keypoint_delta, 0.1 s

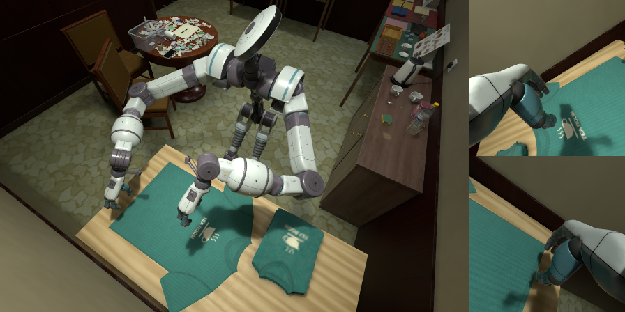R -530 1085 443, -1 100 0, -50 0 -86, 61, tips 22 16 153, 30 98 155, 6 98 155. L -139 900 324, 1 100 0, 50 -1 87, 59, tips 21 -19 153, 30 -97 155, 6 -98 154. Base. Camera 2012, 4 83 56, 100 -5 0

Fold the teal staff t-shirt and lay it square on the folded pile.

R499507496497500496501500504t500502500i500498500m500498500 L519523466498500496502500504t500498500i500504500m500503500 B500500500
